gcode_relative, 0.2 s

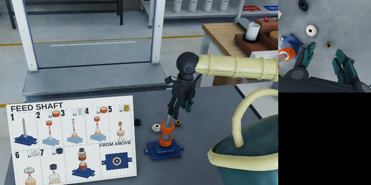R 581 -380 108, 0 1 -100, 0 -100 -1, 64. Base. Camera 42 306 850, 60 -51 -61, -62 -78 4

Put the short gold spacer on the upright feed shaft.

G91 G1 X6.7 Y-13.6 Z-30.8
